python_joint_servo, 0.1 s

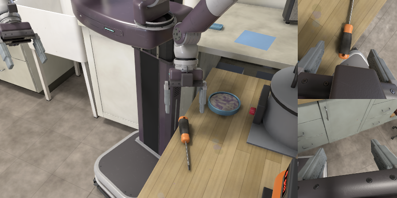R joints 3 19 41 108 88 49 -3, 393 -38 1065, 16 75 -64, 97 2 25, 94. L joints 93 33 48 135 -23 -54 -32, 120 370 945, 30 29 -91, 70 -71 1, 94. Torso joints 841. Camera 636 744 1501, -54 -55 -63, -71 71 -2
right.servo_j([0.058, 0.327, 0.711, 1.885, 1.532, 0.860, -0.052])
right.gripper.move(0.094)
left.servo_j([1.631, 0.568, 0.846, 2.353, -0.398, -0.951, -0.565])
left.gripper.move(0.094)
torso.move(0.841)

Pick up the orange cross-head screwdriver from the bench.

left.servo_j([1.702, 0.645, 0.907, 2.270, -0.417, -0.991, -0.635])
